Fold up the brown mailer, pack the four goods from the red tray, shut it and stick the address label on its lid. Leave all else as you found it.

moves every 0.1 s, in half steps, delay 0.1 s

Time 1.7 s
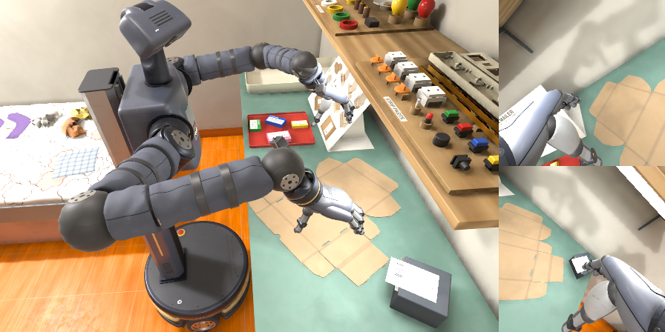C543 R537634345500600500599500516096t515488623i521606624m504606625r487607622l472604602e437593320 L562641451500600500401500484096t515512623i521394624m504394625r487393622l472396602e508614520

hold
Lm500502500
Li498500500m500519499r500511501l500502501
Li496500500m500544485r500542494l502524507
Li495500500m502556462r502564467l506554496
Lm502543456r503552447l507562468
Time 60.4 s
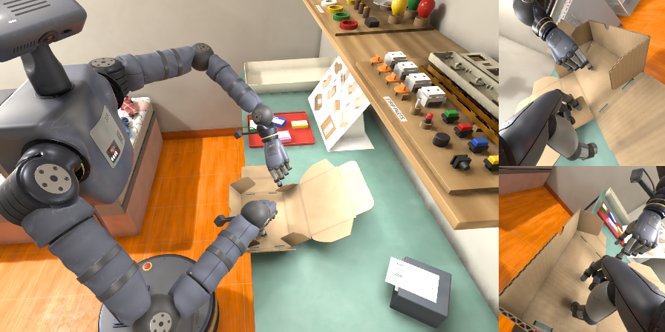C543 R504698392519598501499499600026t513519623i514577625m506544573r490541565l479539558e450656306 L520687439533594502495499600044t515493624i515411625m506456575r490459566l479461560e453609510

L507504534475496521500
L503506516473498523500e490530500
L498504506473498523500
L498504502473498523500
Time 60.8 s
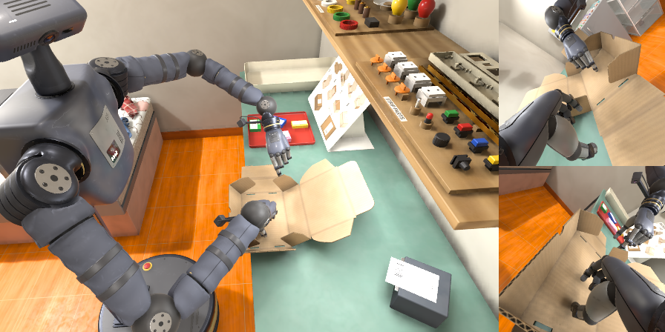C543 R505698392519598501499499600026t513519623i514577625m506544573r490541565l479539558e450656306 L519687447520597485492517598044t515493624i515413625m506456575r490459566l479461560e447617514

L498506502473498525500
L498506504473498525500
L498504504471498523500e495542486
L498506504471498523500
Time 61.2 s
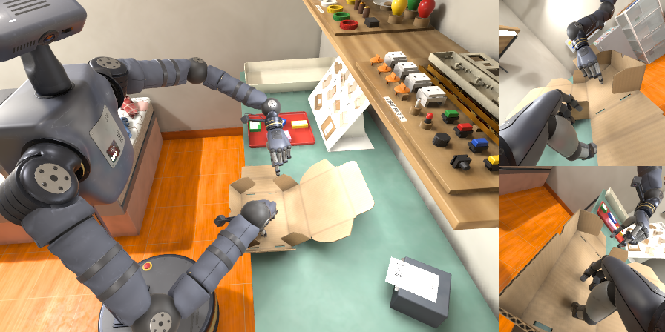C543 R505698392519598501499499600026t513519623i514577625m506544573r490541565l479539558e450656306 L517687447504594465486535593044t515493624i515413625m506456575r490459566l479461560e447623512

L498508504473498523500e497546478
L498506504473496523500e497546476
L498508504477498521500
L502506502486500512500
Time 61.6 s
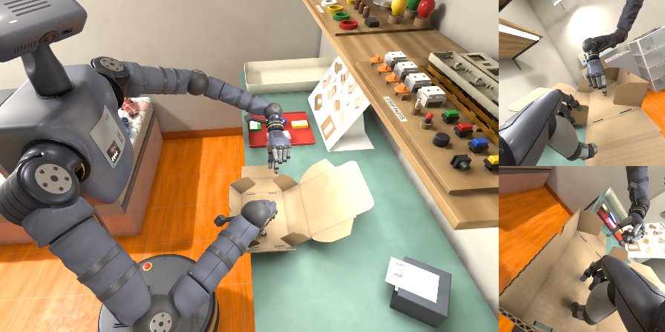C543 R505698392519598501499499600026t513519623i514577625m506544573r490541565l479539558e450656306 L515687447490583445477551583044t515493624i515413625m506456575r490459566l479461560e446633508

hold
hold
hold
Lt501499500i500499500
Lt518490501i501489499m499500509r500500502
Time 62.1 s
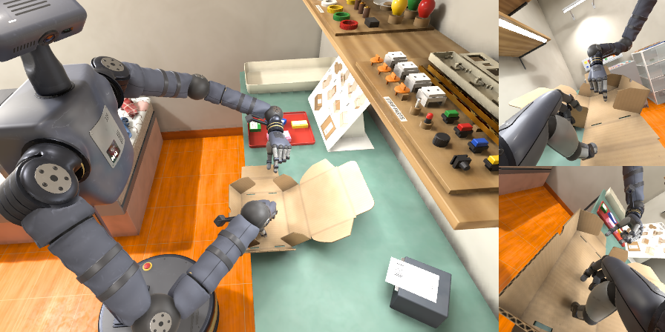C543 R505698392519598501499499600026t513519623i514577625m506544573r490541565l479539558e450656306 L514687448486579440474555579044t515493624i515413625m506456575r490459566l479461560e447635505

Lt545467493i504474494m498485536r499498524l501502507
Lt555443476i508454479m497438550r495465552l495488534
Lt536427459i508460478m499396520r492412540l485449543
Lt498430454i508471479m500409495r494404511l478422521
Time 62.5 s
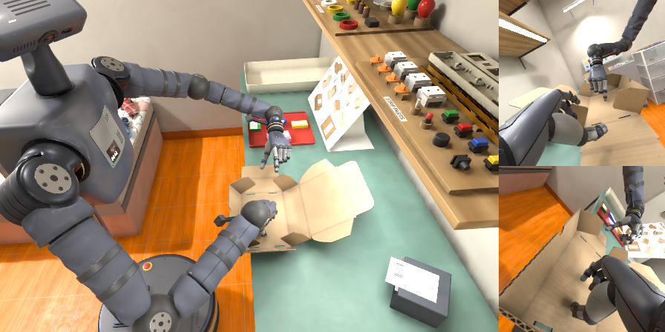C543 R505698392519598501499499600026t513519623i514577625m506544573r490541565l479539559e450656306 L514687448486579440474555579036t558466619i519387619m504442612r489457592l480462571e447635505

Lt485456470r497432484l484431495
Lt485479484i503493493m501487490l495461481
Lt494494496i501497497m500493493r500491492l501489492
Lt496497499r500494494l501495495
